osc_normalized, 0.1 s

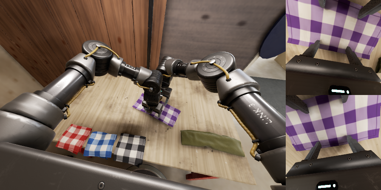R 583 -14 849, -14 6 -99, 33 94 0, 84. L 486 20 849, 15 -5 -99, -33 -94 0, 84. Base. Camera 125 14 1449, 63 12 -77, 18 -98 0

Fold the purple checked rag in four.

[-0.006, -0.003, -0.019, 0.000, 0.000, 0.000, -0.53, -0.006, 0.004, -0.020, 0.000, 0.000, 0.000, -0.54, 0.000, 0.000, 0.000]
